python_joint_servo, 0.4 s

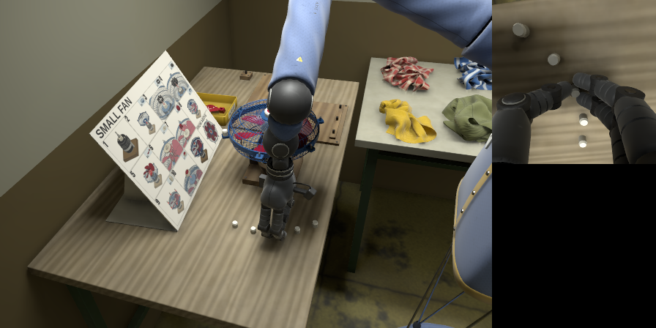R joints 114 6 -116 119 -58 10 114, 560 119 14, 0 3 -100, 7 100 3, 3, tips 0 -14 175, 15 8 176, -15 14 178. Torso joints 622. Base. Camera 316 779 782, 34 -70 -62, -91 -41 -4
arm.servo_j([1.989, 0.112, -2.018, 2.074, -1.010, 0.168, 1.996])
arm.gripper.move(0.003)
arm.move_thumb(0.000, -0.014, 0.175)
arm.move_index(0.015, 0.008, 0.176)
arm.move_middle(-0.015, 0.014, 0.178)
torso.move(0.622)
base.move(0.000, 0.000, 0.000)

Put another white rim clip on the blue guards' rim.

arm.servo_j([2.104, 0.154, -1.949, 2.095, -1.036, 0.299, 1.993])
arm.move_thumb(0.000, -0.015, 0.176)
arm.move_index(0.015, 0.010, 0.177)
arm.move_middle(-0.015, 0.010, 0.177)
torso.move(0.623)
